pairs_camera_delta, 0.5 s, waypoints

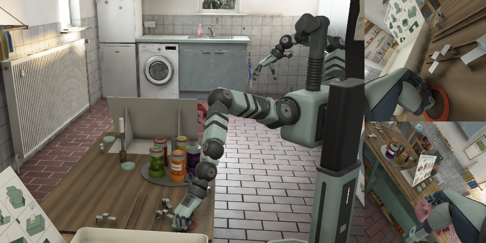R 410 -214 1891, 1 95 31, -100 1 -1, 81, tips 13 -10 103, 18 89 104, 3 90 105, -11 90 102. L 1 346 1223, 0 95 30, 69 -22 69, 0, tips 15 -30 91, 16 -46 92, 6 -37 58, -8 -34 52. Base. Camera 720, 0 -95 -31

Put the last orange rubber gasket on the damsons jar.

R: position x=+0 y=+0 z=+0 thumb thumb_x=+0 thumb_y=+0 thumb_z=+0 index index_x=+0 index_y=+0 index_z=+0 | L: position x=+0 y=-8 z=-3 rotation rx=+0.1 ry=+0.0 rz=-0.1 grip=+1 thumb thumb_x=+1 thumb_y=-6 thumb_z=-3 index index_x=+1 index_y=+6 index_z=-3 middle middle_x=+0 middle_y=+0 middle_z=-4 ring ring_x=+0 ring_y=+0 ring_z=-4 | base forward=+0 left=+0 turn_left=+0.0
